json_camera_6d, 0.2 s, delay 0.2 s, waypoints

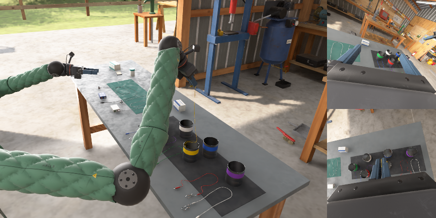R 126 -110 1092, 49 54 68, 55 42 -72, 5. L -377 -208 1445, 98 4 19, 18 22 -96, 110. Camera 833, 3 -88 -48
{"right": {"position": [0.126, -0.110, 1.092], "rotation": [0.675, -0.731, 0.095, 0.552, 0.415, -0.723], "gripper": 0.005}, "left": {"position": [-0.377, -0.208, 1.445], "rotation": [0.085, -0.974, -0.211, 0.176, 0.223, -0.959], "gripper": 0.110}}

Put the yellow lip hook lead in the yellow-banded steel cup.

{"right": {"position": [0.127, -0.079, 1.111], "rotation": [0.670, -0.736, 0.093, 0.552, 0.411, -0.725], "gripper": 0.000}, "left": {"position": [-0.376, -0.208, 1.445], "rotation": [0.085, -0.974, -0.211, 0.177, 0.223, -0.959], "gripper": 0.110}}
